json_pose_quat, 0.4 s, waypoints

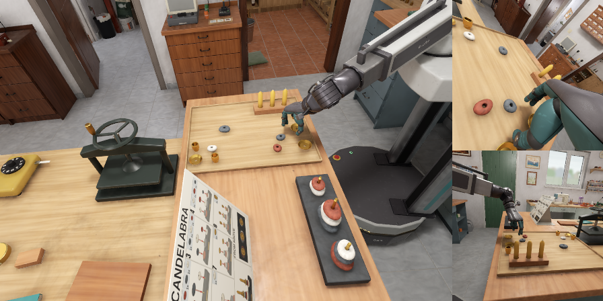R 552 250 872, 0 0 -100, 65 -76 0, 59, tips 15 11 122, 23 84 123, 6 84 123, -9 32 78, -18 33 71. Base. Camera 633 1006 1532, 17 -67 -72, -98 -15 -9
{"arm": {"position": [0.552, 0.250, 0.872], "rotation": [0.002, -0.938, -0.346, -0.001], "gripper": 0.059, "thumb": [0.015, 0.011, 0.122], "index": [0.023, 0.084, 0.123], "middle": [0.006, 0.084, 0.123], "ring": [-0.009, 0.032, 0.078], "little": [-0.018, 0.033, 0.071]}, "base": [0.000, 0.000, 0.000]}

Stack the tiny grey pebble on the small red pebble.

{"arm": {"position": [0.559, 0.228, 0.864], "rotation": [-0.002, -0.949, -0.314, -0.001], "thumb": [0.015, 0.010, 0.122], "middle": [0.006, 0.085, 0.123], "ring": [-0.008, 0.031, 0.078]}}
